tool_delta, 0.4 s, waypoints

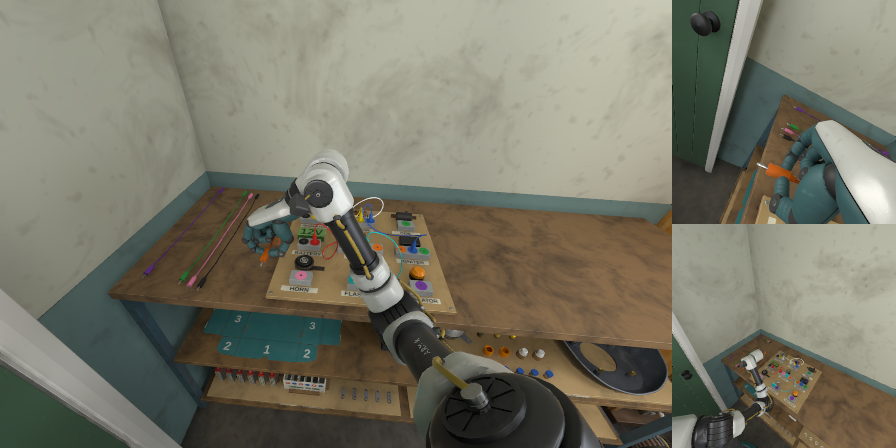R -131 380 392, -9 98 -16, -98 -6 19, 1, tips 18 35 106, 19 56 107, 6 45 63, -10 43 56, -22 42 51. Base. Head -41 34. Camera 561, 2 60 80, 100 -4 0

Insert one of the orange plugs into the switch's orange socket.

R443445483506479525499t502511494i502490494m500500500r500500500l500500500 B500500500
